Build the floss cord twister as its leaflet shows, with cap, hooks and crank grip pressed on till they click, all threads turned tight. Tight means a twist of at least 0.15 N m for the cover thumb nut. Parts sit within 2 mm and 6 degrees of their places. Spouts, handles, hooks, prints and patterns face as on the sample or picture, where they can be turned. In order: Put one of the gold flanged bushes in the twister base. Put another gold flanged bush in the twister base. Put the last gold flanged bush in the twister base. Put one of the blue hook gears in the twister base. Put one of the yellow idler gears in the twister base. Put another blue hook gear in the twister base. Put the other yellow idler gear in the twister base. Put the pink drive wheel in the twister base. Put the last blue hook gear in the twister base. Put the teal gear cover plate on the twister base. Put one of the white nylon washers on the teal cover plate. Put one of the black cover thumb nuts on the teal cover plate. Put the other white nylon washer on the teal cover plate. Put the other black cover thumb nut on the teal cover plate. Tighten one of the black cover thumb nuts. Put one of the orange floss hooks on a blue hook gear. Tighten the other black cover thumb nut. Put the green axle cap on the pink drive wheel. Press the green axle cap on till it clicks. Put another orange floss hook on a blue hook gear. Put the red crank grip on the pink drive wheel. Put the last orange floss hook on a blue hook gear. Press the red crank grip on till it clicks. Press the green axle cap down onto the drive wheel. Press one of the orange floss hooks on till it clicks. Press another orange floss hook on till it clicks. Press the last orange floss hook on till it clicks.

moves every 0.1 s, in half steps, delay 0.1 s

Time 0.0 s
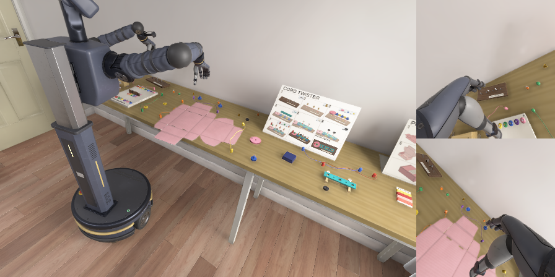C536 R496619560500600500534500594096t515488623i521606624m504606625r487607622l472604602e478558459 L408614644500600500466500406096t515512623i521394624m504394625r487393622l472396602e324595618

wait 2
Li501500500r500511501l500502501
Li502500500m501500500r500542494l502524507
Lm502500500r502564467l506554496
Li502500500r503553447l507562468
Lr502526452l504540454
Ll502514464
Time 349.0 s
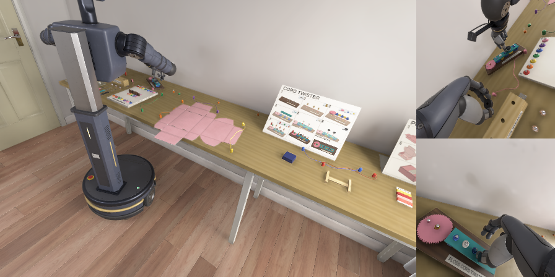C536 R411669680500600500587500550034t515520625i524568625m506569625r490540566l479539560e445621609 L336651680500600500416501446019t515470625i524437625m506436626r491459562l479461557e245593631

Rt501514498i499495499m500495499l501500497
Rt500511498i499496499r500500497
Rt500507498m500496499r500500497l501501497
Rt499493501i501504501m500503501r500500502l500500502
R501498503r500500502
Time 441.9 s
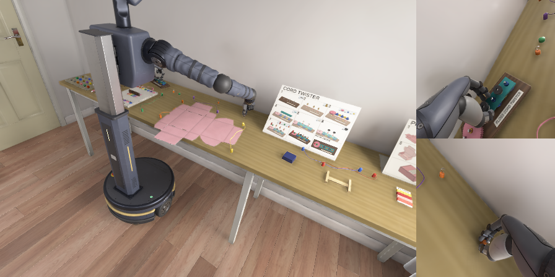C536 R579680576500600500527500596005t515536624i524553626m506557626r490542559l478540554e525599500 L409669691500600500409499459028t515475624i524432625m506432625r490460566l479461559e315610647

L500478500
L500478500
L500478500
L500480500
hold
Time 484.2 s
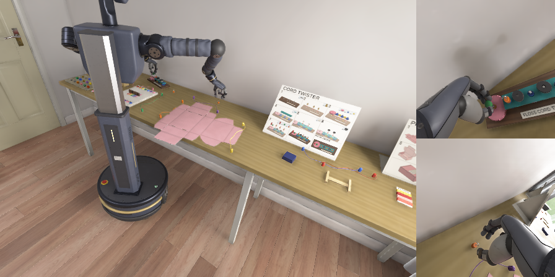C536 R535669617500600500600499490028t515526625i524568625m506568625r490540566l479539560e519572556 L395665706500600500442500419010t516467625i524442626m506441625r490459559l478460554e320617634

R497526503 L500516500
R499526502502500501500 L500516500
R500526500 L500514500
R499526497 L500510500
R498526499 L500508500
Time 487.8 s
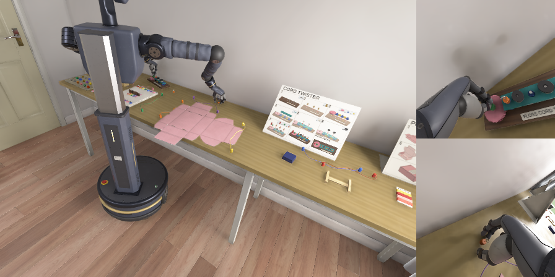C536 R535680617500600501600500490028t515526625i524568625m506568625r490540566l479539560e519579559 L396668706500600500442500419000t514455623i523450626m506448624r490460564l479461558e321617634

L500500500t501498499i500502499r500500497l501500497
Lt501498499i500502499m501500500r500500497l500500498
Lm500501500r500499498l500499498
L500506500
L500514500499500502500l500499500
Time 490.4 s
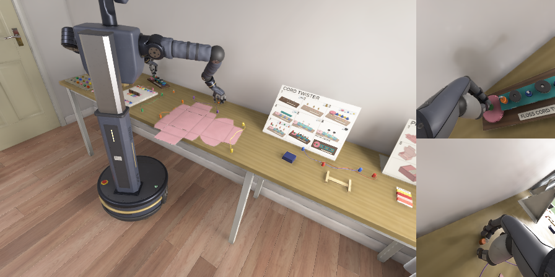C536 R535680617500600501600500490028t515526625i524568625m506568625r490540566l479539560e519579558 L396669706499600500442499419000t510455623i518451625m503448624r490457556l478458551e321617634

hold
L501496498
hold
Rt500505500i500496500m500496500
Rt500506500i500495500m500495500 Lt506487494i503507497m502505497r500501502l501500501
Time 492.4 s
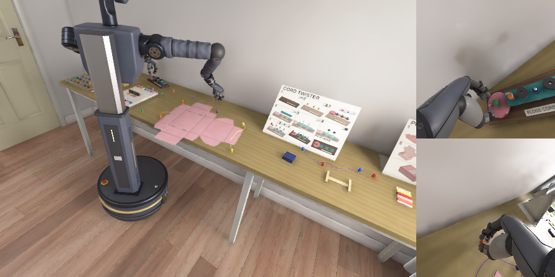C536 R530672620500600500600500498007t515536625i524557626m507558626r490540562l479540556e519576557 L390666708500600500445500416031t515476624i524431625m506430625r490459566l479461560e317617633

R390470560498472499500t500506498m499496499r500501499 L433492520500478500500e458494497
R385474562500474500500t500507498i500497499r499501498l500500499 L428492520500474500500
R385478562500474500500i500496499 L430492521500474500500
R386482560500474500500m500496498e484574554 L430494521500474500500
R386484560499476502500l500501499 L428494520500472500500
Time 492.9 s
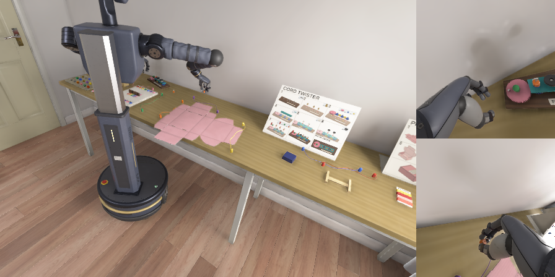C536 R500665635500600500597500523006t515537625i524557626m506558626r490541560l479540554e517592567 L372664713500600500465500406031t515476624i524431625m506430625r490459566l479461560e307616632

R385484562500476500500 L428494520500472500500
R383488561500476500500 L428496522500472500500
R383488561500476500500 L430494521500472500500
R385490562500476500500e442558587 L428496520500472500500
R385490562500476500500e437546588 L428498520500472500500
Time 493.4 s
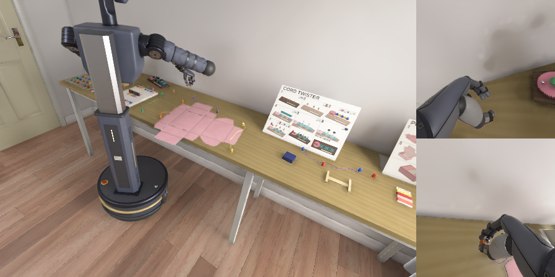C536 R470661651500600500590500544006t515537625i524557626m506558626r490541560l478541554e504611588 L353663719500600500490500400031t515476624i524431625m506430625r490459566l479461560e300616630

R383492561502476501500e432538586 L428502522499470502500
R383494561501476503500 L430504521499470502500
R385496562500474500500 L433506520502472501500
R388500561500474500500 L438512517502472501500e492494499
R394508555500472500500 L450520513500476500500
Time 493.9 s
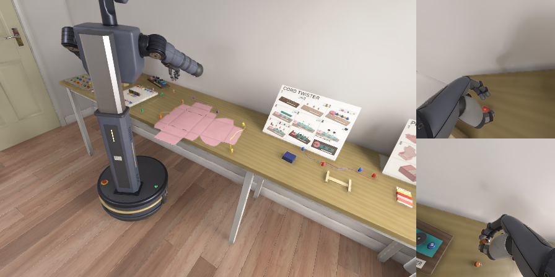C536 R439659668501600500578500563006t515537625i524557626m506558625r490541560l478541554e484619609 L335664724500600500517500401031t515476624i524431625m506430625r490459566l479461560e297615630

R407516549502474501500 L464522510500480500500
R439520533502480501500 L481522506500486500500
R471520515501486503500 L493516502500492500500
R492512504501492503500e501496503
hold
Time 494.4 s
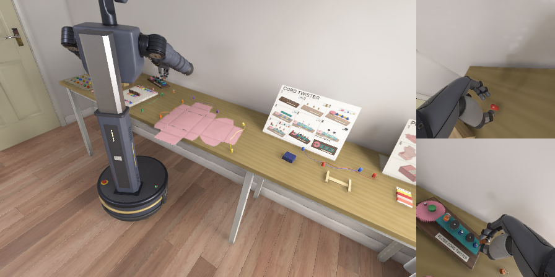C536 R421663677500600500565500576006t515537625i524557626m506558625r490541560l478541554e474621616 L328669726500600500530500405031t515476624i524431625m506430625r490459566l479461560e298616630

R501500498500500500500
R500500500 L499500502
hold
hold
R500508500500502500500 L499510497
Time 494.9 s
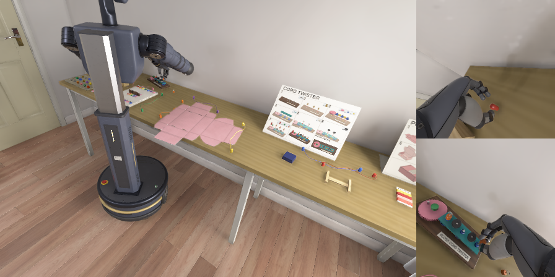C536 R421664677500600500564500577006t515537625i524557626m506558625r490541560l478541554e474620616 L328669726500600500530500405031t515476624i524431625m506430625r490459566l479461560e298616630

R498516499 L498520495
R498518499500502500500 L497526497
R500514500 L498524499
R500510500 L501524498
R501508498 L503522499
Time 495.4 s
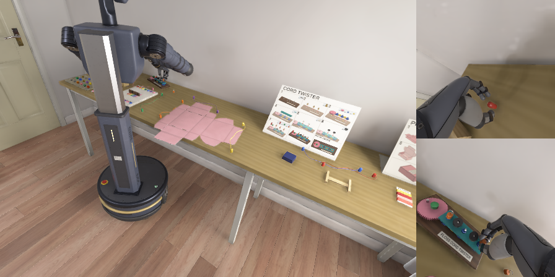C536 R421667677500600500565500576006t515537625i524557626m506558625r490541560l478541554e474622615 L327674726500600500530500405031t515476624i524431625m506430625r490459566l479461560e299618629

R501508498 L500514500
R500510500
hold
R500502500 L500498500
hold
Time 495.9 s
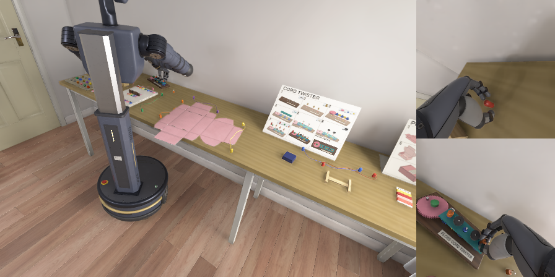C536 R421669677500600500565500576006t515536625i524556626m506558625r490541560l478541554e473623615 L327677725500600500530500405031t515476624i524431625m506430625r490459566l479461560e300618629

hold
Rt500505498i499498499m500497499
Rt500502500i500499500m500499500
Rt500499500i500501500m500501500
Rt500498500i500502500m500502500
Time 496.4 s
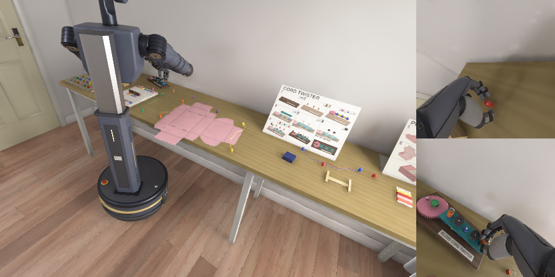C536 R421669677500600500565500576007t515536625i524557626m506558626r490541560l478541554e474623615 L327676725500600500530500405031t515476624i524431625m506430625r490459566l479461560e300618629

Rt500497500i500504500m500504500
Rt500496500i500505500m500505500
Rt500494500i500507500m500506500r500500502l500500502
Ri500505500m500503500r500498503
Rt500498500r501498504l501498503
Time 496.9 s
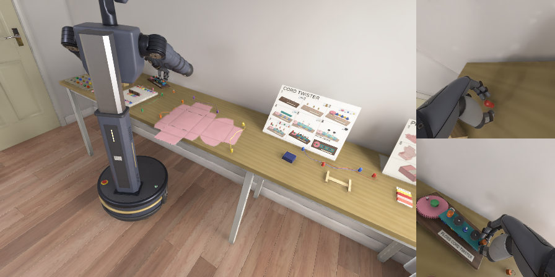C536 R421669677500600500565500576019t515530625i524563626m506564626r490541560l478541555e474623615 L327676726500600500530500405031t515476624i524431625m506430625r490459566l479461560e300618629

Rl501498503
R500500500502502501500i499500500r500500502l501499503
R500498500502516501500r500500502
R500498500500530500500l500500502
R500498500498536499500r500501501
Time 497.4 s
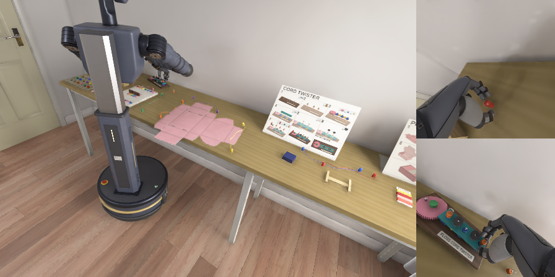C536 R421669677500600500571500570021t515529625i523565626m506564626r490539565l479539559e471624615 L328676725500600500530500405031t515476624i524431625m506430625r490459566l479461560e300618629

R500498500500534500500r500501501
R501500498500522500500
hold
hold
hold
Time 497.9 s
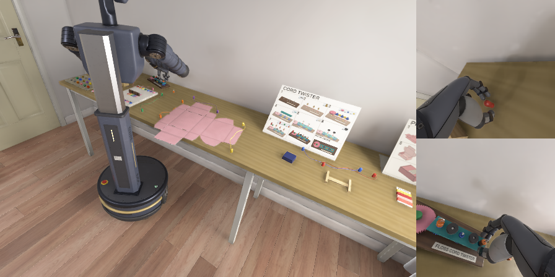C536 R421669677500600500584500555021t515529625i523565626m506564626r490540566l479539560e466625617 L327676725500600500530500405031t515476624i524431625m506430625r490459566l479461560e300618629

hold
Rt500507500i500495500m500495500
R500500500i500494500m500494500
Rt500507500i500494500
Rt500507499i500494499m500494499
Rt500502499i500494500m500494500
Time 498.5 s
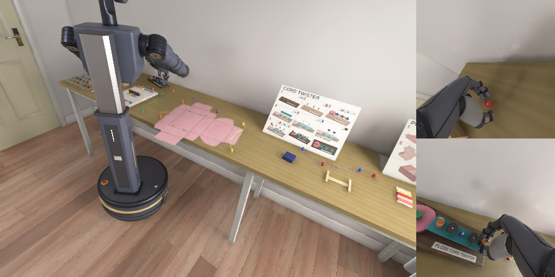C536 R421669677500600500583500555009t515535625i523559626m506559626r490540566l479539560e466625617 L327676725500600500530500405031t515476624i524431625m506430625r490459566l479461560e300618629

Ri500499500
Rt501506498i500498499m500499499
Rt501511497i499498498r500500497l500500498
R500500500500498500500t501509498l501500497
R500500500501486498500t500507498
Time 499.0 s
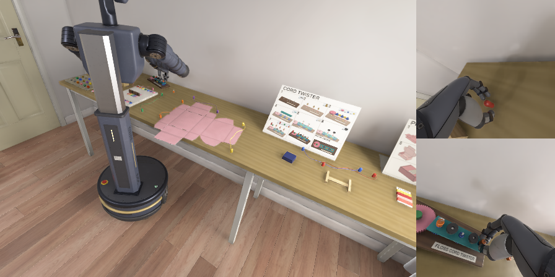C536 R421669677500600500583500555006t515536625i524558625m506557625r490540565l478539559e467625617 L327676725500600500530500405031t515476624i524431625m506430625r490459566l479461560e300618629

R500500500501472498500m500498499r500500498l501500497
R500500500500464500500r500501498l500501498e537484492
R503500499500464500500
R503500499500478500500
R500500500
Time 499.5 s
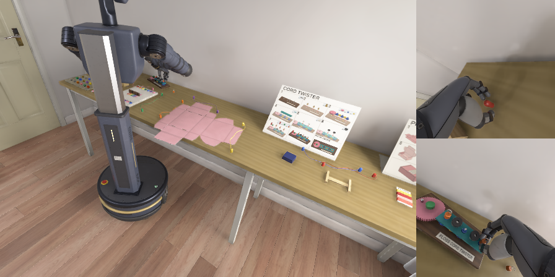C536 R421669676501600500566499575006t515537625i524558625m506557625r491541561l479540555e474623615 L328676725500600500530500405031t515476624i524431625m506430625r490459566l479461560e300618629

hold
hold
hold
Rt501505499r500500499
Rt500502500i500499500m500499500
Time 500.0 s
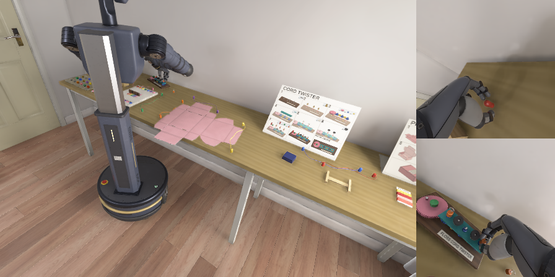C536 R421669676500600500566500575006t515537625i524558625m506557625r491541561l479540555e474623615 L327676725500600500530500405031t515476624i524431625m506430625r490459566l479461560e300618629

Rt500499500i500501500m500501500r500500501
Rt500498500i500502500m500502500r500500501
Rt500497500i500504500m500504500
Rt500496500i500505500m500505500
Rt500494500i500505500m500505500r500500502l500500502
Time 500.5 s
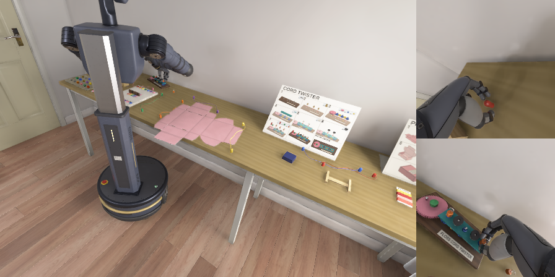C536 R421669676500600500566500575012t514534625i524561625m506560625r491541562l479540555e474623615 L327676725500600500530500405031t515476624i524431625m506430625r490459566l479461560e300618629

Ri500502500m500504500
Rt501497499
Rr499500502l500500502
R500498500
R500488500
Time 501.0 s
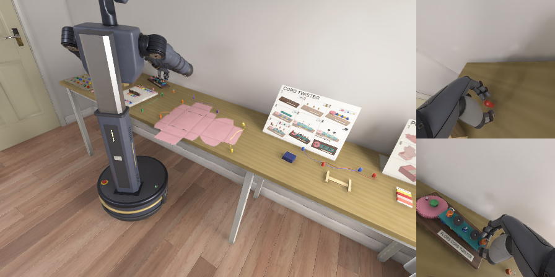C536 R421669676500600500566500575021t515529624i524564625m506565625r490541564l479540558e474623615 L327676725500600500530500405031t515476624i524431625m506430625r490459566l479461560e300618629

R500478500499498502500r500499501l500499501
R500472500
R500472500500500500500
R500472500r500500501
R500476500
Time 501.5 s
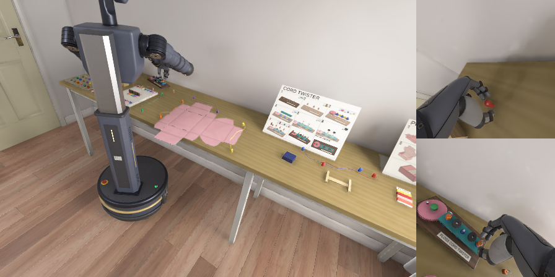C536 R421663677500600500565500576021t515529624i524564625m506565625r490540566l478539559e474621616 L327676725500600500530500405031t515476624i524431625m506430625r490459566l479461560e300618629

R500484500
hold
hold
hold
Rt500497500i500504500m500503500 Lt500496500i500505500m500505500
hold
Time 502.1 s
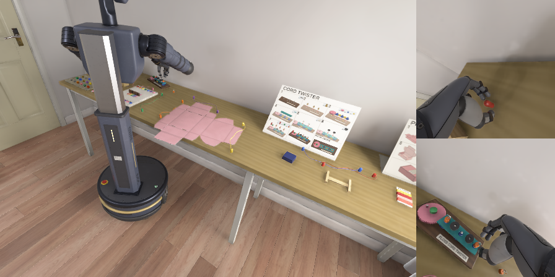C536 R421660677500600500565500576022t515528624i524565625m506565625r490540566l478539559e474620616 L327676725500600500530500405029t515475624i524431625m506431625r490459566l479461560e300618629

Li499506500
Lt500497500i499506500m500505500
Lt500497500i500505500m500505500
Li500506500m500505500
Lt500497500i500505500m500505500
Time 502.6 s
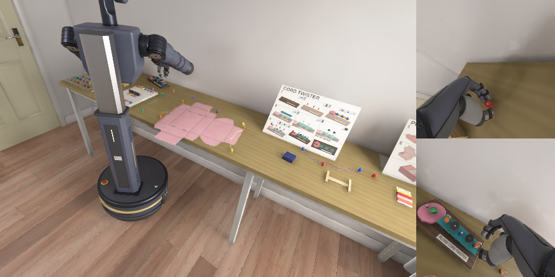C536 R421660677500600500565500576027t515526624i524568625m506568625r490540566l478539559e474620616 L327676725500600500530500405016t515470624i524440626m506439625r490459566l479461560e300618629

Lt500497500i500504500m500505500
Lt499496500
Lt499496500
Lt500497499i500503499m500501499l500500499
Lt501496499m500503499r500500497l500500497
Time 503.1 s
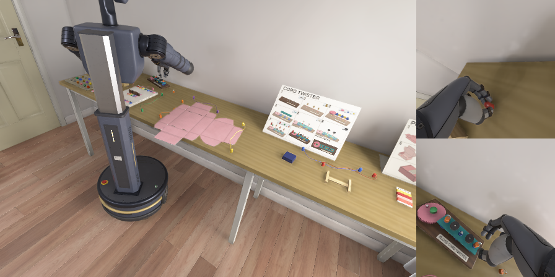C536 R421660677500600500565500576027t515526624i524568625m506568625r490540566l478539559e474620616 L327676725500600500530500405009t515468624i524444626m507442626r490459566l479461560e300618629

R501496498500496500500 L500498500i499503499l501500497
R501488498500492500500 L500492500t500494498i499504499m499505498r500500497
R506480496500474500500 L503480499t500496499i499503500m499503499r500500497l501499498
R513476488500450500500e560470475 L505470498500504500500
R521480478500432500500e581460460 L519462494500514500500r500499498l500499498
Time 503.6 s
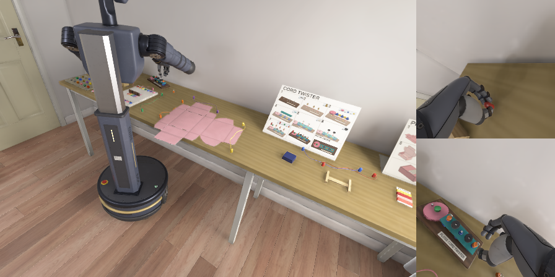C536 R422657675500600500549500587027t515526624i524568625m506568625r490540566l478539559e481617614 L328673725500600500529500404008t516468624i524446626m506443625r490459561l479460556e299617629

R528486472499424502500e589458444 L543458488500522500500
R531494469499422502500e586458434 L566460484500528500500
R531498469500424500500e581454432 L582466479500530500500
R532502467500424500500 L589470478500532500500
R533504468499422502500 L591476478500532500500
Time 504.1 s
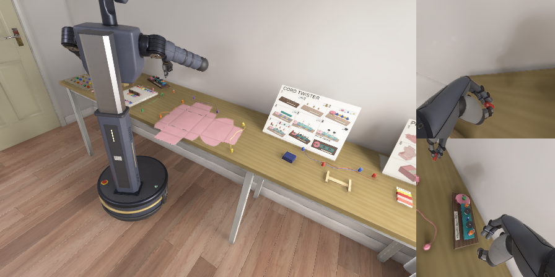C536 R430655668501600500482500598027t515526624i524568625m506568625r490540566l478539559e502605598 L345663721500600500505500400008t516468624i524446626m506444625r490459561l479460555e299616630

R534506466499422502500 L591480478500530500500e526492512
R533508468499426502500 L592482477500528500500e527492512
R531510469499428502500 L589484478500528500500e532494512
R530514471499428502500 L587490479498528499500e536494511
R530516471500428500500 L587492479499528497500
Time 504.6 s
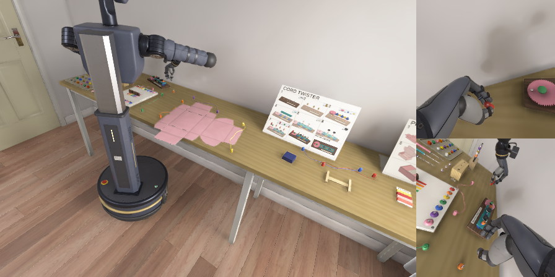C536 R438658659500600499424501564027t515526624i524568625m506568625r490540566l478539559e511595587 L369659716499600500478500402008t516468624i524446626m506444625r490459561l479460555e308614634

R530520471500426500500 L589498478501530498500
R528526470499424502500 L587502479500532500500
R524532475499424502500e489514519 L575512481500532500500
R518536479500430500500e483518528 L556520487500526500500
R509534486500450500500e485516524 L531522492500518500500t499496499i500501499
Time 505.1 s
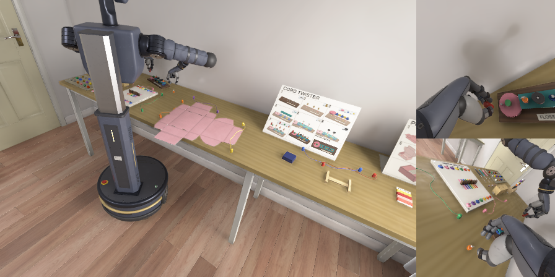C536 R446665652500600500400500504027t515526624i524568625m506568625r490540566l478539559e509597590 L390661711500600500452500412008t516468624i523446626m506444625r490459561l479460555e319614635

R503526493500470500500 L512516496501510498500
R501514498500486500500 L501510498
hold
hold
R500510500 L501510498
